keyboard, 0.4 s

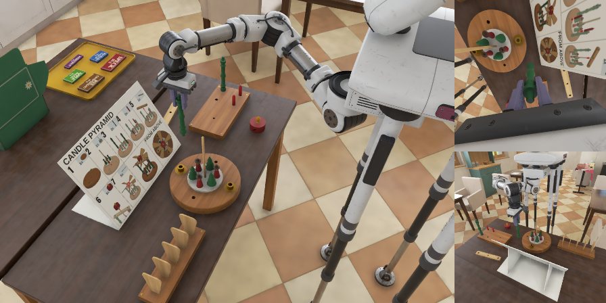R -155 881 1027, 1 100 0, -91 1 41, 23. Base. Camera 1146, 0 73 68, 100 0 0

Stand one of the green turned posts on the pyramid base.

> a13 r3 s93 x23
